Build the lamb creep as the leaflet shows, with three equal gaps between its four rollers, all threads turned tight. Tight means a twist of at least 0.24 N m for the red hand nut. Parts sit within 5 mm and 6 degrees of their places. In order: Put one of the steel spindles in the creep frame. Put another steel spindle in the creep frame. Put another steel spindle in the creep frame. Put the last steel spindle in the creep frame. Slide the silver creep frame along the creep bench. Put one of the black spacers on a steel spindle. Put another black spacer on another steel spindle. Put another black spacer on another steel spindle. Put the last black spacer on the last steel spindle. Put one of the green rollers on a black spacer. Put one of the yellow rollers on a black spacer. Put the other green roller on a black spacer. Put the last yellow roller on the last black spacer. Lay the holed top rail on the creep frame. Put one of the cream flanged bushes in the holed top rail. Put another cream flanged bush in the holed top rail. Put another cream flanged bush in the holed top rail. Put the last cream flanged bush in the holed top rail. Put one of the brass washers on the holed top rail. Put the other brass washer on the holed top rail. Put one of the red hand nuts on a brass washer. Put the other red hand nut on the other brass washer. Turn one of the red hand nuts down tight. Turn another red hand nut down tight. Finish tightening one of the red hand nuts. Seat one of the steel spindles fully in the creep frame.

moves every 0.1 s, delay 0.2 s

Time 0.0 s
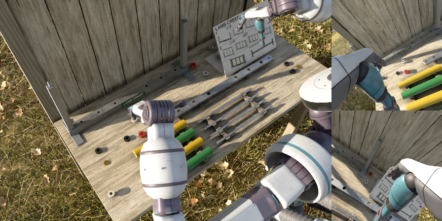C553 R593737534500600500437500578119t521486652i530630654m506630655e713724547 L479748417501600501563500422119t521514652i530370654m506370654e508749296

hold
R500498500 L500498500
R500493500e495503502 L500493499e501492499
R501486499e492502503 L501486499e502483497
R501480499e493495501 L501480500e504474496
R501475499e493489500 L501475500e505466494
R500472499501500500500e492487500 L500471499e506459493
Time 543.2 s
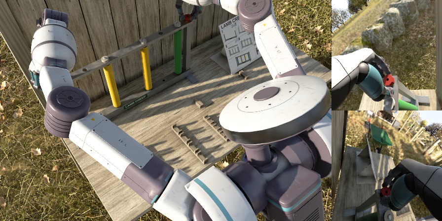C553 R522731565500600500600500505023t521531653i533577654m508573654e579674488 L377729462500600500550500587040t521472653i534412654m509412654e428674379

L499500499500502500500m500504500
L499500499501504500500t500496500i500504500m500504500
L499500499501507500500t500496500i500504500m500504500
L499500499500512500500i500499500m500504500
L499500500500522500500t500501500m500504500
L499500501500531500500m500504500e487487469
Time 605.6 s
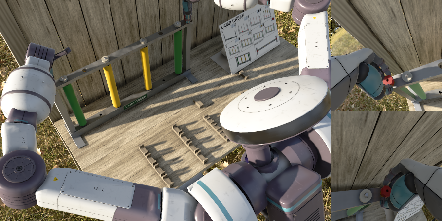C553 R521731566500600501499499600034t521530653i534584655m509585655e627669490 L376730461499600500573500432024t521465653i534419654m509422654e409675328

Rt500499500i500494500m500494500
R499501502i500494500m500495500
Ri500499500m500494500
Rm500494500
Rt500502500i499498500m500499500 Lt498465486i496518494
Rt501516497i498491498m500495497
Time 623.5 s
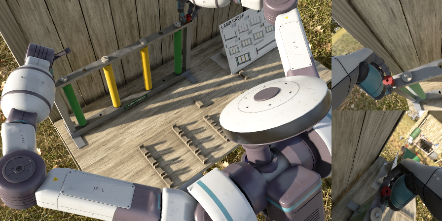C553 R522732566500600501579500562023t521532653i536576655m508576654e598668490 L376730461499600500573500432024t521465653i534419654m508422654e409675328

R500500501500515500500
R500500501500515500500
R500500501500515500500e482502498
R500500501500514500500
R500500501500514500500
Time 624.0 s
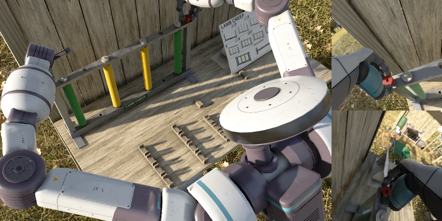C553 R522732566499600501593500538023t521532653i535576655m508576654e590670489 L376730461499600500573500432024t521465653i534419654m508422654e409675328

R500500501499515500500
R500500501499515500500
R500500501500515499500
R500500501500514499500
R500500501500509500500
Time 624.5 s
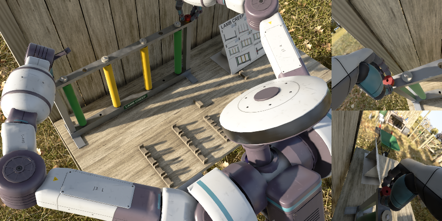C553 R522732565500600501599500512023t522532653i535576655m508576654e582674489 L376730461499600500573500432024t521465653i534419654m508422654e409675328

hold
hold
Rt505529491i496484494m500490496
R500500502500499500500t502510498i499494499m500496499
R499500502500498500500t500499500i500501500m500501500
R498500501500496500500
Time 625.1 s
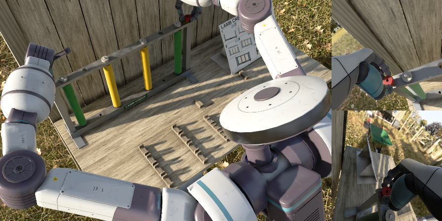C553 R522732565500600501600500505024t521532653i535576655m508576654e579675488 L376730461499600500573500432024t521465653i534419654m508422654e409675328

R498501501499489500500
R498501501499481500500t501500500i500500499m500501500e521488500
R499501501500469501500t500497500i500502500m500502500
R499500501500459501500t500494500i499508500m500508500
R500501501500454500500i499512499m501511499e553484502
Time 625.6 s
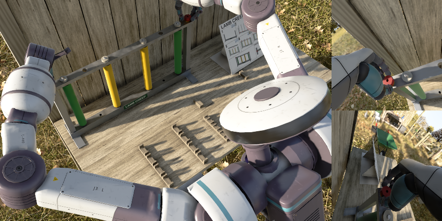C553 R522732566500600501597500524028t521530653i535579655m508579654e587671489 L376730461499600500573500432024t521465653i534419654m508422654e409675328

R500501501500453500500t500498500i498509499m501511499
R500501500500453501500t500501500i499503500m501504500e556493500
R500500500499453502500t500502500m500500501
R500500500499453501500m500498501e555504498
R500500501500456501500i500499500
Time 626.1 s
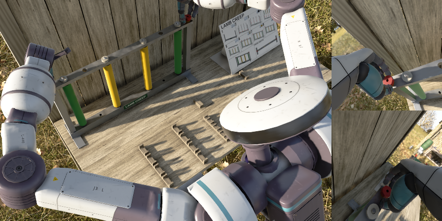C553 R521732566501600500540499592043t521526653i534589655m509590654e614666490 L376730461499600500573500432024t521465652i534419654m508422654e409675328

R500500501500471502500t500501500
hold
hold
hold
R499501501500500500500t500501500i500498500m500498500
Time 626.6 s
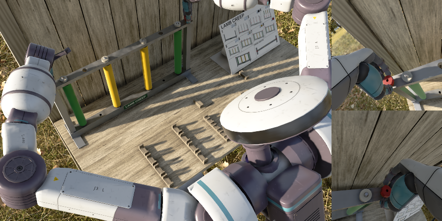C553 R522731566500600500498500600041t521528653i534589655m509589655e627669490 L376730461499600500573500432024t521465652i534419654m508422654e409675328

R500501502t500504500i500495500m500495500
R500501503i500495500m500495500
Rt500504500i500494500m500495500
R499501502t500499500i500494500m500495500
Ri500494500m500495500
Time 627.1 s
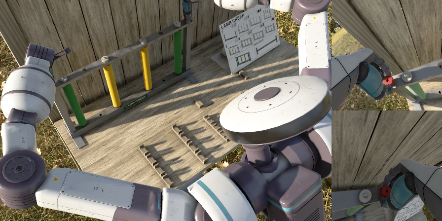C553 R522732566500600500499500600032t521530653i534582655m509583655e627669490 L376730461499600500573500432024t521465652i534419654m508422654e409675328

Ri500494500m500495500
Ri500499500m500495500
Rm500495500
Rm500498500
Rt501515497i499491497m500495497
Rt502526494i498485496m499490495
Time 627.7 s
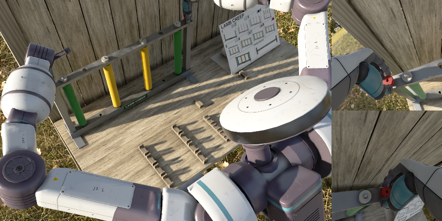C553 R521732566500600500499500600026t521530653i534578655m509576654e627670490 L376730461499600500573500432024t521465652i534419654m508422654e409675328

R499500500500501500500t502527492i498485495m499488494
R499500500500503500500t503526493i498485496 Lt499465486i496519494
R499500501500507500500t503526493i498484495m500488495e494495499
R499500501500511500500
R499500500500513500500i497485495
R500500500500514499500t505531491i496484495m499486494
R499500500500515499500t506534489i496482494m498484493
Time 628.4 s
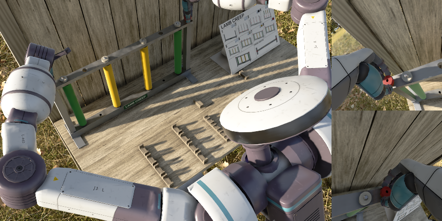C553 R522732566499600501510500599024t520531653i535576655m509576654e624668490 L376730461499600500573500431024t521465652i532418654m508422654e409675328

R499500500500515499500t506536488i496481493e482495500
R499500500500514500500t506537487i497480492m499483492
R499500500500514500500
R500500501500515500500t506537487
R499500501500515499500
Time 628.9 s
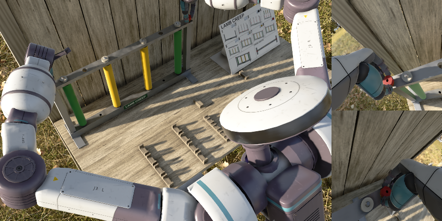C553 R522732566499600501535500594024t520531653i534576655m509575654e616667490 L376730461499600500573500431024t521465652i532418654m508422654e409675328

R499500500500514499500e482496499
R499500500500514499500
R499500501500515500500
R499500501500515500500
R499500501500514500500t508538487
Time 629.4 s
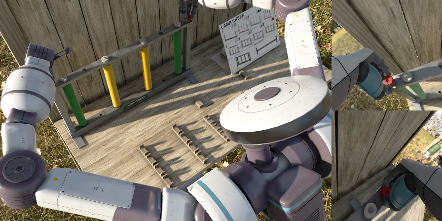C553 R522732566499600501560500580024t520531653i535576655m510575654e608666490 L376730461499600500573500431024t521465652i532418654m508422654e409675328

R499500501500514499500
R499500501500511499500
R499500501500506499500
R499500501500502500500
hold
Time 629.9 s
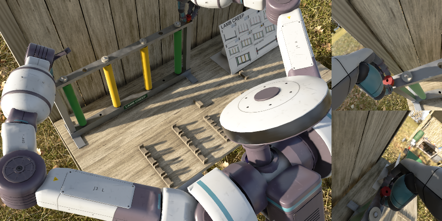C553 R522732566499600501575500566024t520531653i535576655m510575654e601668490 L376730461499600500573500431024t521465652i532418654m508422654e409675328

hold
R499500501500502500500
R499500501500505500500
R499500501500509500500e488499499
R499500501500512500500
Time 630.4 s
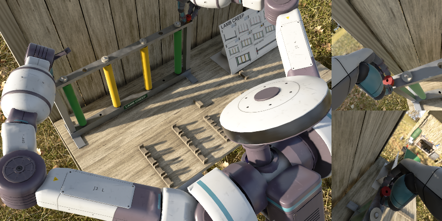C553 R522732566499600501578500563024t521531653i535576655m510575654e600668490 L376730461499600500573500431024t521465652i532418654m508422654e409675328

R499500501500514499500
R499500501500515499500t508538486
R499500502500515500500
R499500502500515500500
R499500502500514500500
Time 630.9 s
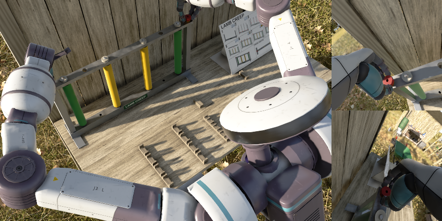C553 R522732566499600501592501540024t521531653i535576655m510575654e592670489 L376730461499600500573500431024t521465652i532418654m508422654e409675328

R499500502500514500500
R499500502500515500500e482504497
R499500502500515499500
R500500502500515499500
R500500502500514500500
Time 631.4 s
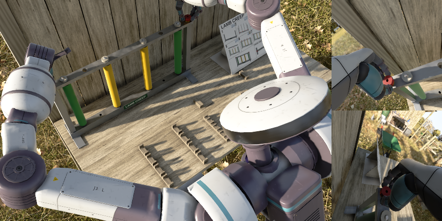C553 R522732565499600501598500518024t521531653i535576655m510575654e584672489 L376730461499600500573500431024t521465652i532418654m508422654e409675328

R500500502500509500500 Lt498465487i498519494
hold
hold
Rt506529491i496484494m498487494
R499500503500499500500t502510498i499495498m499496498
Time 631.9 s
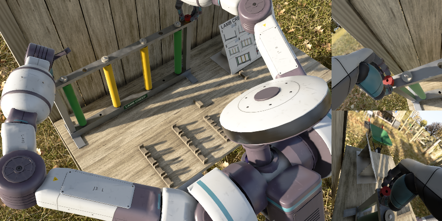C553 R522732565500600501600500505024t522532653i535576655m510575654e579675488 L376730461499600500573500431024t521465653i533419654m508422654e409675328

R498500502500498500500t500499500i501500500m501500500
R498500502500496500500i501500500m501501500
R498500502500490500500t500499500i500500499
R498500502500482500500i499500500m500500499
R498501502500469501500t500497500i499502500m500502500e534482502
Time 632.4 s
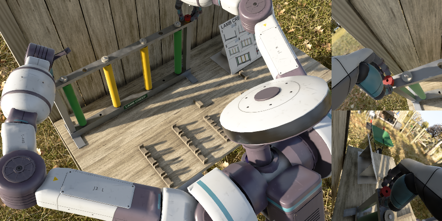C553 R522732565500600501599500515029t521530653i536579655m510578655e581674488 L376730461499600500573500431024t521465653i533419654m508422654e409675328

R499501501500458501500t500495500i499507500m500508499
R499500500500453501500t500494500i499511499m499512499
R500500500500452501500t500498500i498509499m499511499e557489502
R500501501500452501500t500501500i499503500m499504500
R500501500500453501500t500503500m500499500e556499499
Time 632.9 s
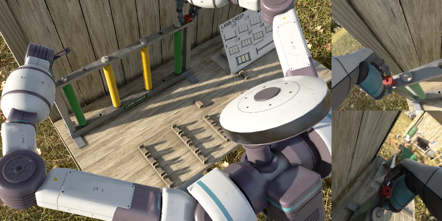C553 R521732566500600501562499579045t521525653i534590654m509591654e603666490 L376730461500600500573500432024t521465653i533419654m508422654e409675328

R500501500500453501500i500498500
R500500500500456501500e550509498
R501499501500471502500m500499501
hold
hold
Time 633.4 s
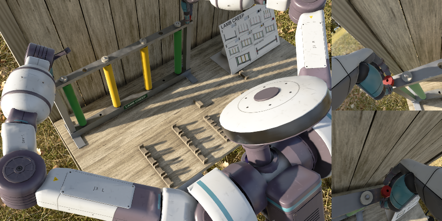C553 R522731565500600501499499600041t521527653i534588654m510589654e626668489 L376730461499600500573500432024t521465653i533419654m508422654e409675328

hold
R499501501500500500500
hold
Rt500503500i500497500m500496500
R499500502t500505500i500496500m500494500
Ri500496500m500494500
R499500502t500504500i500496500m500494500
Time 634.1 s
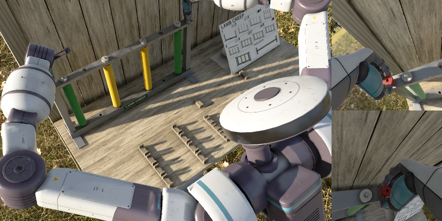C553 R521732566500600501499499600038t521529653i534587654m509586655e627669489 L376730461500600500573500432024t521465653i533419654m508422654e409675328

R500500502t500499500i500496500m500494500
R500501502i500496500m500494500
Ri500496500m500499499
Ri500496500
Ri500495500
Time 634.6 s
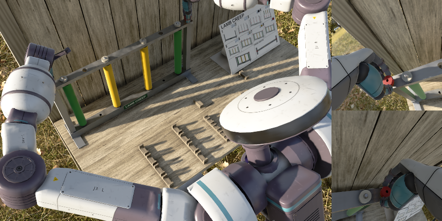C553 R521732566499600501499499600030t521529653i534581654m510579655e627669490 L376730461500600500573500432024t521465653i533419654m508422654e409675328

Rt500502500i500501500m499499500
Rt501515497i499495498m499493498
R499500500500501500500t502528492i498489496m499487495
R499500501500503500500t503533490i498485495m499485494
R500500501500506500500
R500500501500511500500t503533489i498484495m499484493
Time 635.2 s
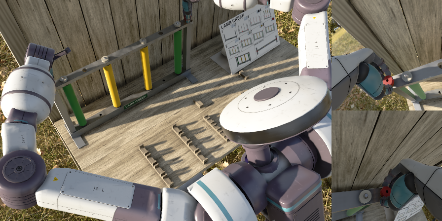C553 R521732566499600501500499600026t521532653i533578654m509578654e627669490 L376730461500600500573500432024t521465653i533419654m508422654e409675328

R500500501500514500500t504537487i497483494m499483492e486494500
R500500501500515500500t504531490i497486496m499485494
R500500501500514499500t504530491i497487496m499486494
R500500501500514499500t504529491i498487496m500486494
R500500501500515499500t504526492i498488496m500488495
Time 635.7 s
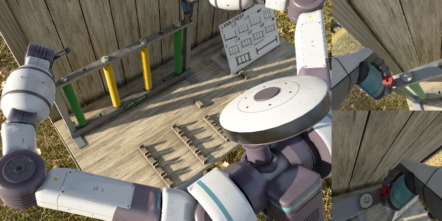C553 R521732566499600501521499598025t520532653i534577654m508578654e621667490 L376730461500600500573500432024t521465653i533419654m508422654e409675328

R500500501500515500500t505530490i498487495m500486494
R500500501500514500500t504527492i498489496m500487495e483496500
R500500501500514499500t505529492i498488496
R500500501500515499500t505532490i498486496m499485494
R500500501500515500500t506536488i497485495m498483493
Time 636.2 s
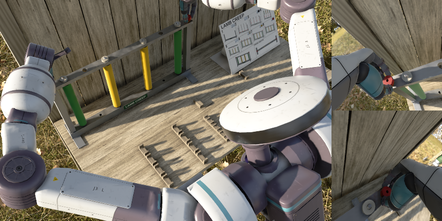C553 R522732566499600501547500588025t520532653i534576654m509578654e612666490 L376730461499600500573500432024t521465653i533419654m508422654e409675328

R500500501500514500500t506537487i497484494m498482492
R500500500500514500500
R500500501500515499500t507537487e480499499
R500500501499515499500
R500500500499512499500
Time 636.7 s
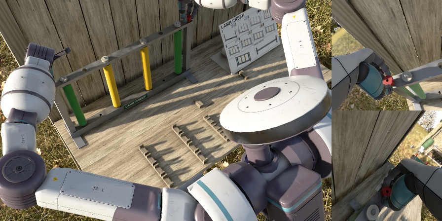C553 R522732566499600501568500573023t519532653i534576654m508576654e604667490 L376730461499600500573500432024t521465653i533419654m508422654e409675328

R501500501500506500500
hold
hold
R500500500500502500500
R499500500500504500500
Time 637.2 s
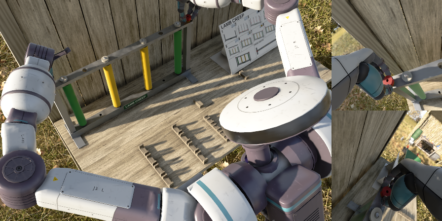C553 R522732566499600501575500566023t519532653i534576654m508576654e601667490 L376730461500600500573500432024t521465653i533419654m508422654e409675328

R499500500500507500500t509537487i496483494
R499500500499510500500
R499500500499511500500
R499500500500511499500
R500500500500511499500
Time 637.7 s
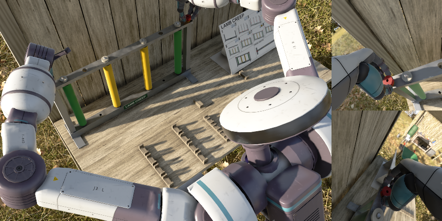C553 R522732566499600501583501555023t519532653i534576654m508576654e597668490 L376730461499600500573500432024t521465653i533419654m508422654e409675328

R500500500500512500500e485501499
R500500500500512500500
R499500500500511500500
R499500500499511500500
R500500500500511500500
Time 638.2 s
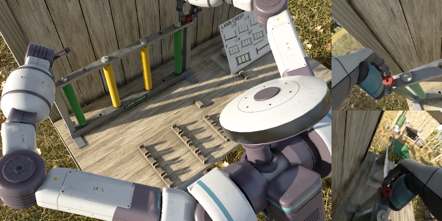C553 R522732566500600501592500540023t519533653i534576654m508576654e590670489 L376730461500600500573500432024t521465653i533419654m508422654e409675328

R500500500500509500500t510537487i497482493
R499500500500506500500
R499500500499505500500
R500500500500504500500
R500500500500504500500t512537487
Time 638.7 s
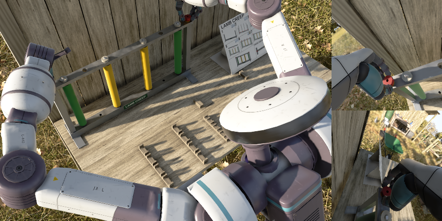C553 R522732566499600501597500526023t518533653i535576654m508576654e586672489 L376730461499600500573500432024t521465653i533419654m508422654e409675328

R500500500500505500500
R499500500500505500500
R499500500500505500500
R499500500500504500500
R500500500499504500500
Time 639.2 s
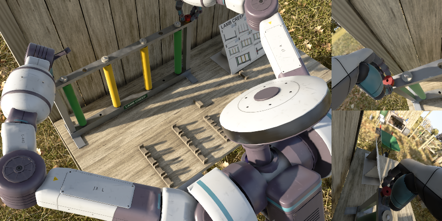C553 R522732566500600501598500520023t518533653i535576654m508576654e584673489 L376730461500600500573500432024t521465653i533419654m508422654e409675328

R500500500499505500500t513537487i495482493
R500500500500505500500
R499500500500505500500
R499500500500505500500
R500500500500499500500 L499500500500500500500
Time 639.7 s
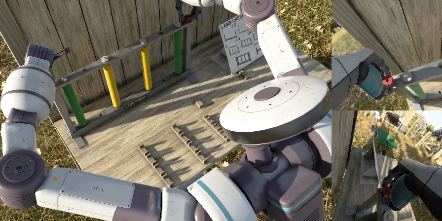C553 R522732566500600501599500514023t519533653i534576654m508576654e582674489 L376730461500600500573500432024t521465653i533419654m508422654e409675328

hold
R500500500
hold
hold
Rt506519495i498490497m501492497 Lt499482495i498510497m501506498
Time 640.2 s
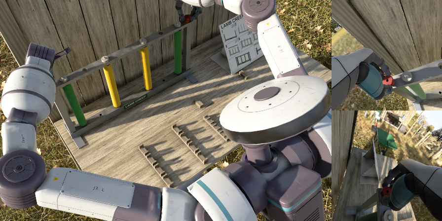C553 R522732566500600501599500515023t520533653i533576654m507576654e582674489 L376730461499600500573500432024t521465653i533419654m508422654e409675328

Rt500499500i500499500m500499500 Lt499500500i500501500m500501500
Ri500501500m500501500 Lt500501500i500499500m500499500
hold
Rt501500500i499501500m500501500 L500501500t499500500i500499500m500498500
Ri499501500m500501500 Li500499500m500498500
Rt501496500i499505500m500505500 Lt499504500i500495500m500494500
Rt501493499i500510499m501511499 Lt500507500i500491500m501489500
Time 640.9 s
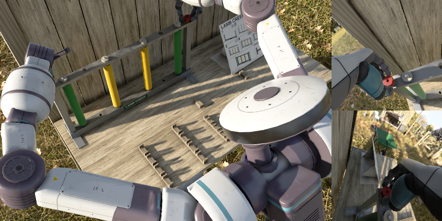C553 R522732566500600501599500514028t520530653i534579655m507578655e582674489 L375730461499600500573500432030t521468653i534416655m508420654e409675328

Rt501494500i500512499m502514499 Lm501490500
Rt501499500i500507500m501507500 Lt501503500i500497500m501495500
Ri500502501 Li500501500
Lt500499500i500503500m500501500
Rt500501500i500498500m500499500 Lt500499500
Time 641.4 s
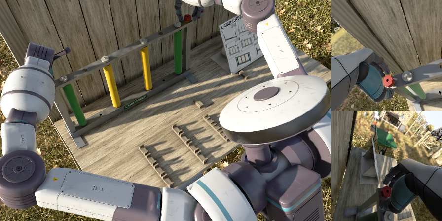C553 R522732566500600501599500514046t521525653i533591654m509591654e582674489 L375730461500600500573500432045t521474653i534408655m509410654e409675328

hold
Rt500501500
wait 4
L499500499
R500499499
hold
hold
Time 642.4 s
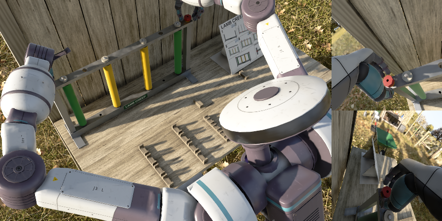C553 R522732566500600501599500514042t521527653i533589655m509590654e582674489 L375730461500600500573500432042t521473653i534411655m509411654e409675328

hold
R500493500 L500496500
R500484500500499500500 L500491500
R500473500500497500500 L500483500
R500470498500493500500 L501479498
R498478497500485500500e513481497 L504475493501499499500
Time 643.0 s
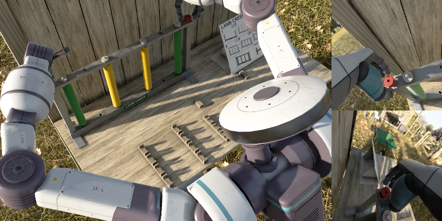C553 R522726566500600501599500516042t521527653i533589655m509590654e582671488 L375726461500600500573500432042t521473653i534411655m509411654e410674328

R496491496500478500500e524483498 L509475486503498498500
R495497495500474500500e528486500 L515483478505497496500
R495497494500473500500e530490501 L519494471506497495500
R495498494500473500500e530491501 L519502467506497495500e498507458
R495498494500473501500e531491500 L519504467506497495500
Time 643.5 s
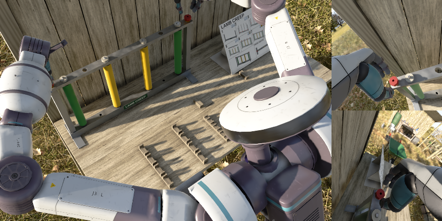C553 R520720564500600501588500547042t521527653i533589655m509590654e593664488 L380717454503600505575501434042t521473653i534411655m509411654e409673317

R495497495500473501500 L520504468506496494500
R496498495500473501500 L521504469506496494500
R495499495500473501500 L520504469506496494500
R495499496500473501500e528499500 L520504469506497494500
R495498496500474500500e527500499 L520504468507497495500
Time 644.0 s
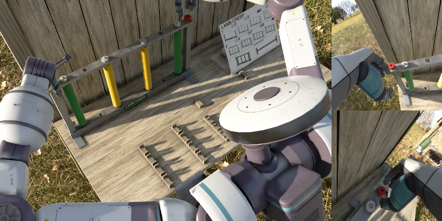C553 R517719561500600501556499583042t521527653i533589655m509590654e608661488 L391719438511598517579502439042t521473653i534411655m509411654e409680295

R495497495500474501500e526502500 L520504468507497495500
R496499495500473501500e529505500 L520504468506496494500
R496499495500473501500e527506500 L520504469506496494500
R496499496499473501500e524509501 L520505469506497494500
R495499496499474501500e522508500 L520505470506497495500
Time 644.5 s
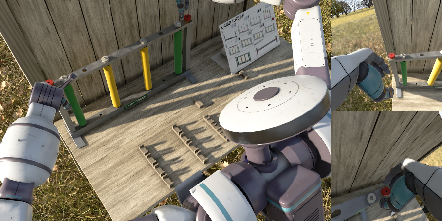C553 R514718558500600501506499600042t521527653i533589655m509590654e621662488 L403721421518593532584502445042t521473653i534411655m509411654e413690274

R496499496500478501500 L517504474505497495500
R497499497500482501500 L513503479504498496500
R498499499499487501500 L509502485502499497500
R498501500499492500500 L506502491501499498500
R499500500500496500500 L503501496
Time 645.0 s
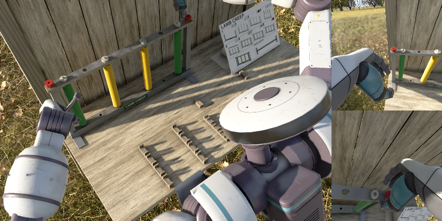C553 R513717556500600501469499595042t521527653i533589655m509590654e629666488 L412723409523588541586501449042t521473653i534411655m509411654e419699259

hold
hold
R500500500
Ri500501500
Rt500496501i499506501m500495498
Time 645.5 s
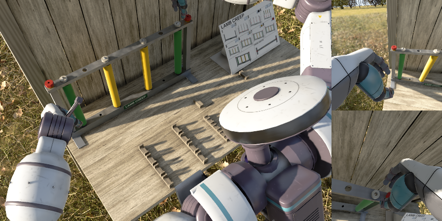C553 R512717556500600501466499594042t521527653i533589655m509590654e630666488 L413723408524588541587500450042t521473653i534411655m509411654e419700258

Rt500484503i496519503m499480485
Rt500470501i493528501m499466461
Rt500467498i491531497m500472449
Rt501475496i493522495m501486457
Ri495512497m501497481
Rm500499493
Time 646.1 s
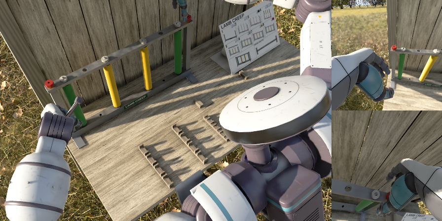C553 R512717556500600501466499594073t521495654i525622655m508555608e630666488 L413723408524588541586500450042t521473653i534411655m509411654e419700258

Rm500500496
hold
hold
R500501500t500508502i500498501
R500502500t500512502i500494502
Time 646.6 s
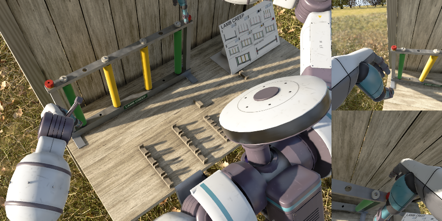C553 R512717556500600501466499594085t522487652i522629653m508554593e630666488 L413723408524588541586500450042t521473653i534411655m509411654e419700258

R500503500t500514501i500491502
R499504501t499512500i499490501
R499504501t499510500i499490500
R499505500t500509500i500490500
R499504500t500509498i500490500
